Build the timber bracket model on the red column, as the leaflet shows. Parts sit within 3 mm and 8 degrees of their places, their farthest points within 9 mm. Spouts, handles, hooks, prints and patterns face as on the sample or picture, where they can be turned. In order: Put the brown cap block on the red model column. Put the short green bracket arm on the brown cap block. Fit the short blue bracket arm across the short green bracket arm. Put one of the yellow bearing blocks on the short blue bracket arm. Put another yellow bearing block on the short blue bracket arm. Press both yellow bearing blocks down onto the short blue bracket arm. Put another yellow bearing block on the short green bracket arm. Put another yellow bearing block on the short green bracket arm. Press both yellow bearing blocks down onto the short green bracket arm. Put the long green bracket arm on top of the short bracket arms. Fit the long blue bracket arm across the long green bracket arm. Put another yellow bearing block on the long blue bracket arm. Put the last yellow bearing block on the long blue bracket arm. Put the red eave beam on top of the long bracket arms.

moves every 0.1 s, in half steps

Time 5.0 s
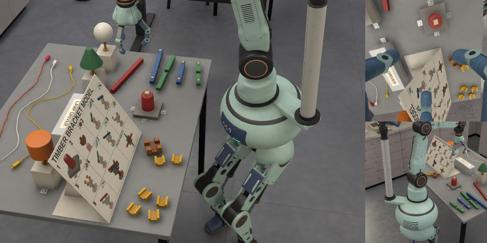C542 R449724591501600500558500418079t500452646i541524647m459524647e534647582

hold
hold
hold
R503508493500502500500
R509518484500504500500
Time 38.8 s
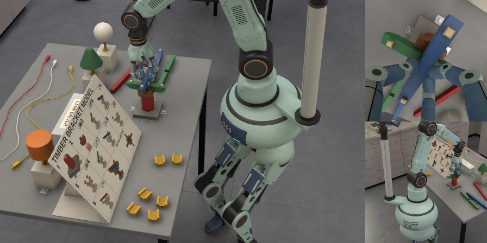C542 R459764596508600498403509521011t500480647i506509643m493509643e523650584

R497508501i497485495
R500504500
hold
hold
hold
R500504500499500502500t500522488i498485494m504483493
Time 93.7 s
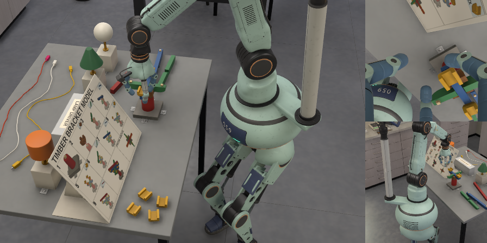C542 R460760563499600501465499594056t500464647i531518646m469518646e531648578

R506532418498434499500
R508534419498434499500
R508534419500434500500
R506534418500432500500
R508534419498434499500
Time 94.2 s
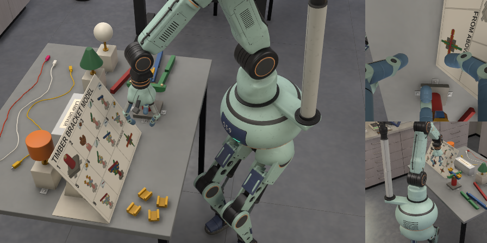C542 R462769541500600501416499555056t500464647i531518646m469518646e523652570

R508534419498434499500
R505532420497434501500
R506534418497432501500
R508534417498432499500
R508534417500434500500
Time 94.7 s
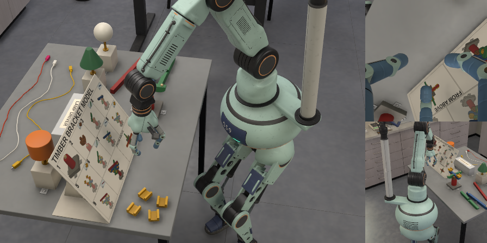C542 R464778519500600500400500494056t500464647i531518646m469518646e516659559

R506532418500434500500
R506532418498434499500
R506532422497436501500
R506530429497440501500
R505524440500452500500
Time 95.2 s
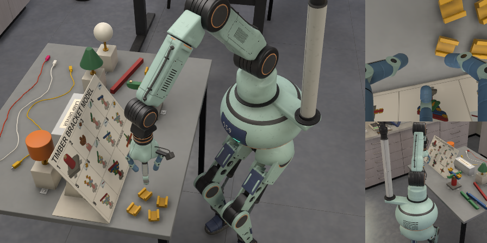C542 R466787497500600500421500438056t500464647i531518646m469518646e512668546

R504518454500464500500
R504512469497474501500
R501508481497484501500
R501504492500492500500
hold
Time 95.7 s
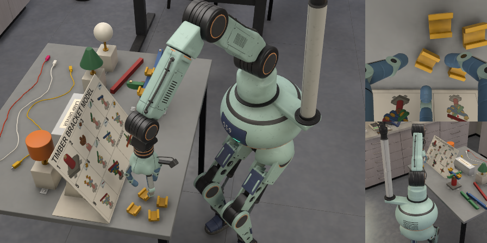C542 R466790490500600500437500423056t500464647i531518646m469518646e510672541

R500500500
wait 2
R496508500
R494518500500498500500
R492530499500496500500
R490538498
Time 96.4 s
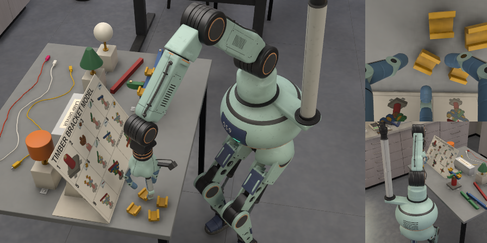C542 R465794489500600500438500421056t500464647i531518646m469518646e509675540

R494540500500498500500
R497532501
R499524502
R500516500
R500508500
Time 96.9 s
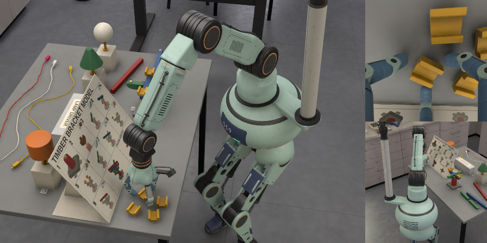C542 R464802490500600500439500421056t500464647i531518646m469518646e506679537

hold
hold
Rt500506500i496497500m504498500
Rt500512500i490494500m510495500
Rt500512500
Rt500505500i491495500m508495500
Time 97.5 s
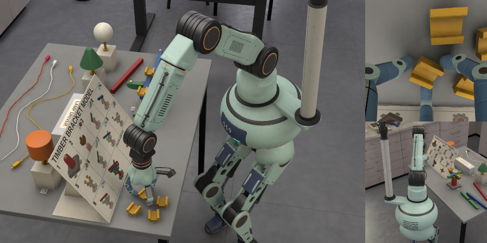C542 R464802489500600500439500421038t500474647i525514646m476514646e506679537

Rt500501500i500501500m499500500
Rt500503498i496498498m503498498
Rt500507497i492496496m508496496
Rm509495497
Ri492496497
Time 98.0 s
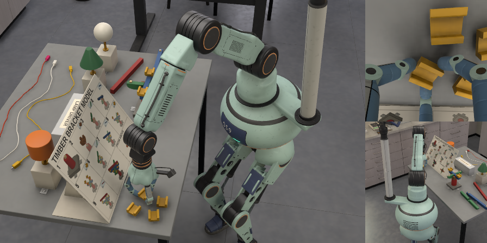C542 R464802490500600500439500421034t500477646i523513646m477513646e506679537

hold
hold
R500488500
R499476502
R500466506500502500500
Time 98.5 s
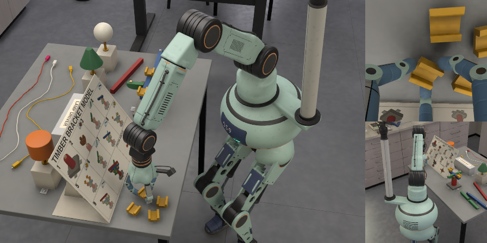C542 R464799490500600500439500421034t500477646i523513646m477512646e507678538

R497460518500506500500
R493456543500512500500
R489454569500518500500
R485452593500526500500
R484450608500530500500
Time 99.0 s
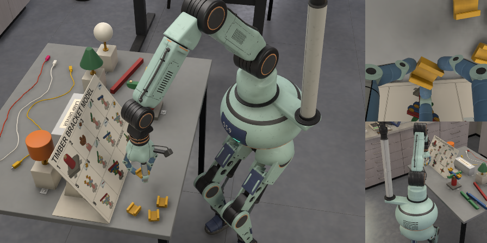C542 R462787504500600500428500430034t500477646i523513646m477512646e510667549

R482450612500532500500
R481450615502534501500
R481450613502532501500m509497497
R481450613500532500500
R480450617500534500500
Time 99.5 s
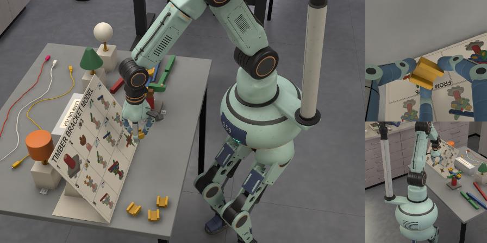C542 R457774535499600499411498455034t500477646i523513646m478513646e518656566

R481452613503532499500
R481452613503532499500
R481452613502532501500
R481452613502532501500
R481452615502532501500
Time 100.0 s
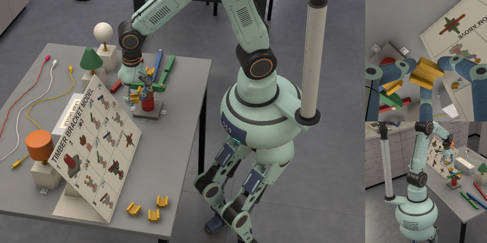C542 R452760566499600499401498484034t500477646i523513646m478513646e525650577

R480456617502532501500
R479464615503532499500
R482488603501530498500
R485512585500524500500
R489534558502516501500i491497498m508496497
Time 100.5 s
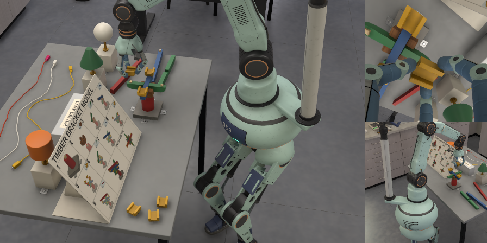C542 R447755594499600498401499512034t500477646i523513646m478513646e523650584

R493548532502510501500
R497544512
R498530504
R500514500
hold
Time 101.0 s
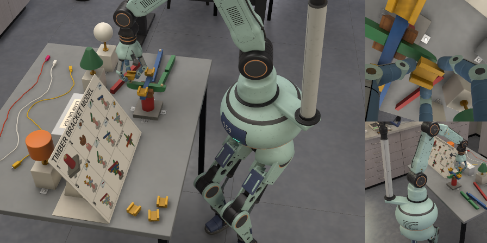C542 R446764599498600499401499517034t500477646i523513646m477513646e518652585

hold
hold
R499504497502500501500
R499508497501500503500
R499510497
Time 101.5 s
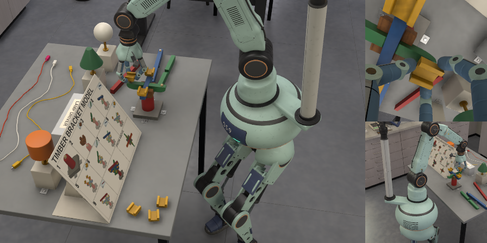C542 R446765598497600500401497516034t500477646i523513646m477513646e518652585

R500508500
R500506500
hold
hold
hold
R500500500502500501500
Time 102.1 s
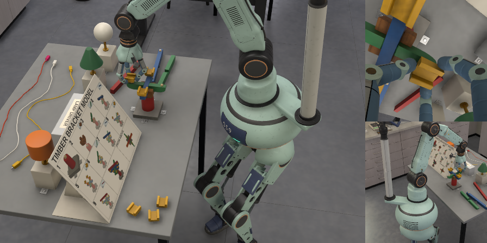C542 R446766598497600500401497516034t500477646i523513646m477513646e517653585

R498502499
R498504499
R500504500
hold
R500502500
Rt500504499i491497496m509496496
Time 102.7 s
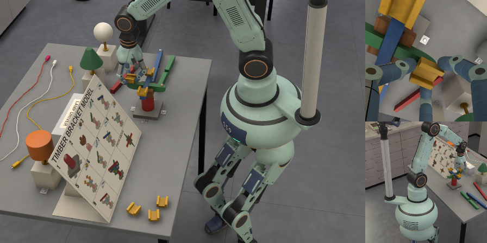C542 R446767598497600501401497516034t500477646i523513646m477513646e517653585

hold
Rt500503499i493498497m507497497
Rt500501500i498499500m502499500
Rt500499500i501501501m499501501
Rt500497499i503502500m497502500
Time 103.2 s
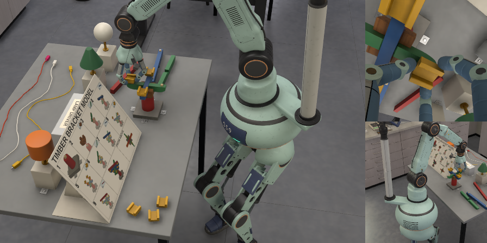C542 R446767598497600501401497516036t500476646i524513647m476513646e517653585

Rt500495500i504502500m496503500
Rt500492500i506504500m494504500
Rt500493501i504503500m496503500
hold
Ri501500500
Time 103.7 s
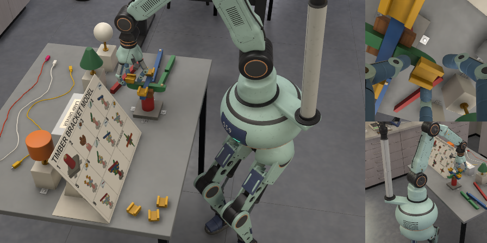C542 R446767598497600501401497516051t500467646i529517647m471517646e517653585

Rt500499500
hold
Rt500499500
hold
R500498500
R500486500
R500472500
R502458494500498500500
R506450485500494500500t500498500i502501500m498501500
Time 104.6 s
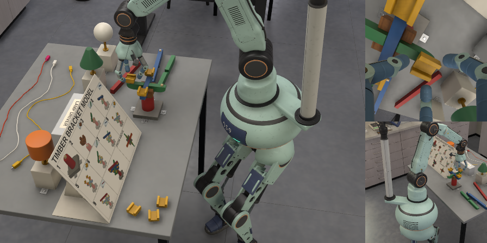C542 R446761598497600501401497516052t500466646i530517647m471517646e520651585

R512458460500482500500
R520474430501472498500
R529494404501462498500
R533512388501454498500
R534522382501452498500
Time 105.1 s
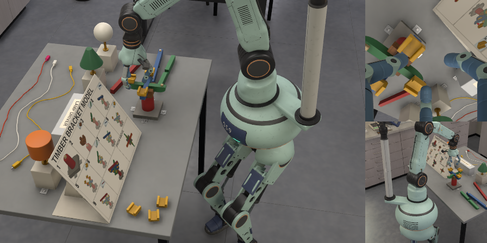C542 R452756578497600501401497487056t500464646i531518647m469518646e528649580

R534528380501450498500
R536530381501450498500
R535532383498452499500
R534532382498452499500
R534532380499452497500
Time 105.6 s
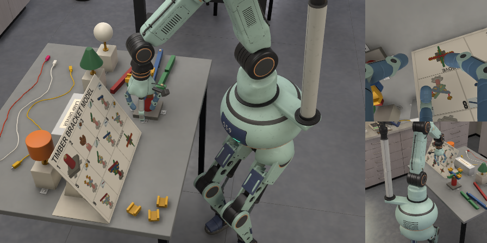C542 R462764546497600501417499444056t500464646i531518647m469518646e528650573

R534532382499452497500
R534532380499452497500
R534530382499452497500
R534532380498452499500
R534534382498452499500
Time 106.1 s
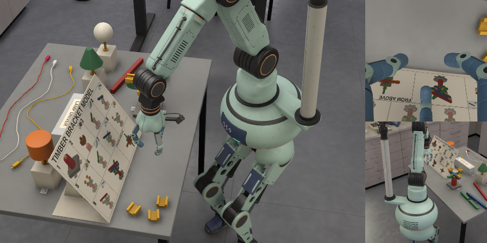C542 R471773513499600501450501414056t500464646i531518647m469518646e522656559

R533536384498452499500
R530542389497454497500
R528548401499460497500
R520552424498470499500
R515552448498480499500
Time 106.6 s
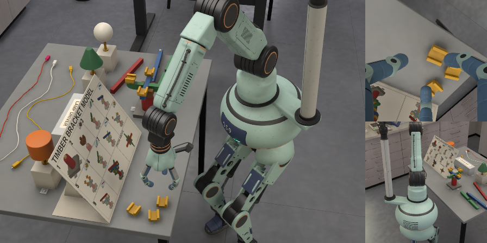C542 R479784487500600501486501401056t500464646i531518647m469518646e518667542

R507540473498490499500
R502526490497496501500
R500514500
hold
hold
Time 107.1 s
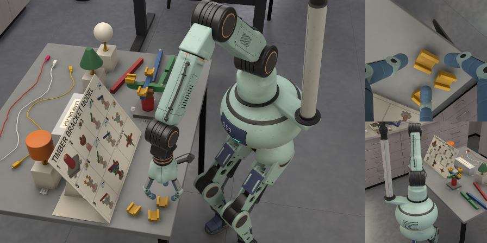C542 R481791483500600500491500400056t500464646i531518647m469518646e516670538

R498500499
R498502499
R494512498500498500500
R491526496
R491540496500498500500
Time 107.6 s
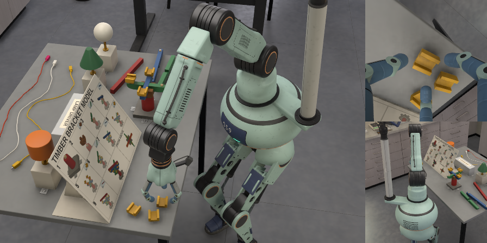C542 R479794482500600500492500400056t500464646i531518647m469518646e515672537

R494548498
R498540499
R498524499
R500512500
hold
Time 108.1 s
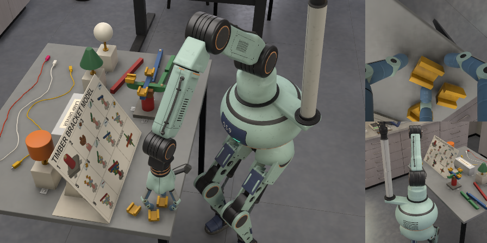C542 R479802482500600500492500400056t500464646i531518647m469518646e512677533

hold
hold
Rt500511500i490494500m510495500
hold
Rt500511500i489494500m510494500
Rt500502499i496498499m503498499
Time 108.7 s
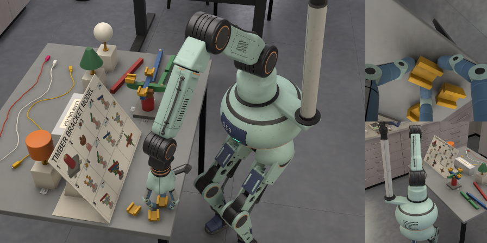C542 R479802482500600500492500400036t500475647i523513647m476513647e512677533

Rt500504498i493497497m506496497
Rt500505498i491496496m509496496
Rt500505498i492496496
Rm508497497
hold
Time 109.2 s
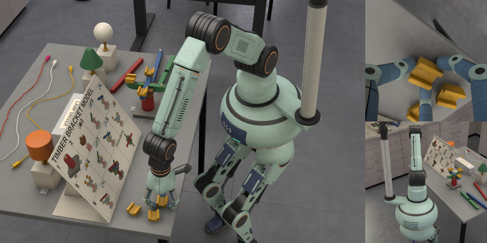C542 R479802482500600500492500400035t500476645i522512646m477512646e512677533

hold
R500486500
R499472502
R501464509500504500500
R500464522501508498500
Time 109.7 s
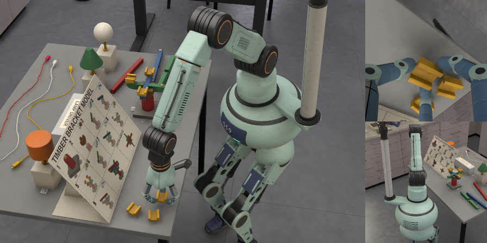C542 R479796483500600500490500400035t500476645i523512646m477512646e514674536

R499462549501520498500
R496460578500534500500
R496460604500544500500
R497460618500550500500
R497460622502552501500
